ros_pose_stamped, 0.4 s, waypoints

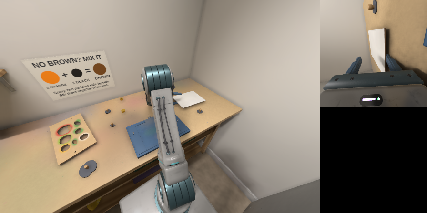R 490 -357 48, -10 -96 -26, 4 26 -97, 73. Base. Head -31 40. Camera -5 106 534, 65 -40 -65, -52 -85 0
pose: {position: {x: 0.4901, y: -0.3566, z: 0.0484}, orientation: {x: -0.046, y: -0.793, z: 0.607, w: 0.028}}
gripper: {position: 0.0727}
base: {forward: 0.0000, left: 0.0000, turn_left: 0.000}
head: {pan: -0.548, tilt: 0.707}

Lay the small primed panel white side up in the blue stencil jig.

pose: {position: {x: 0.4900, y: -0.3593, z: 0.0472}, orientation: {x: -0.045, y: -0.792, z: 0.608, w: 0.028}}
gripper: {position: 0.0326}
